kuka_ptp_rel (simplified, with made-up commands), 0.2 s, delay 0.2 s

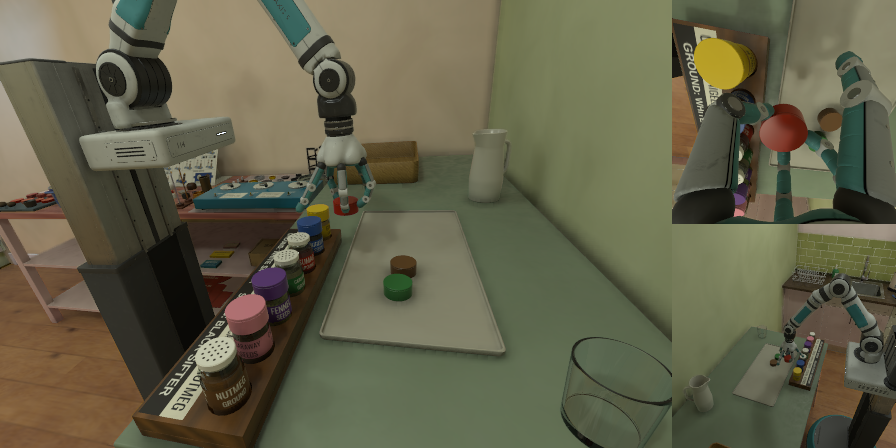R joints 5 33 115 1 32 41, 535 -40 157, 1 1 -100, 68 -74 0, 51, tips 0 -33 145, 89 -29 145, 19 27 145, -20 27 146, -100 -33 140. Torso joints 871. Base. Camera 646 -690 390, -19 90 -40, 98 17 -9

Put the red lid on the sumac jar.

PTP_REL {A1 4.93, A2 -2.13, A3 3.83, A4 -0.23, A5 -1.58, A6 -5.25}
GRIP(35.9)
